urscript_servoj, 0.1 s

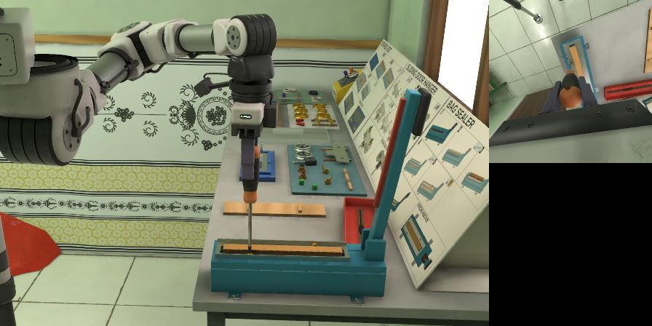R joints -64 99 69 131 69 98 132, 572 -22 1058, 0 -1 -100, 39 92 -1, 32. Torso joints 663. Base. Camera 311 -921 1423, 25 90 -36, 96 -27 1
servoj([-1.1171, 1.7310, 1.2126, 2.2936, 1.2057, 1.7181, 2.3115])
rq_move(182)
set_torso([0.663])
set_base([0.000, 0.000, 0.0000])

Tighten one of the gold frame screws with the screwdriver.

servoj([-1.1305, 1.7836, 1.2244, 2.2855, 1.1731, 1.6808, 2.0254])
rq_move(204)
set_base([0.000, 0.000, -0.0001])
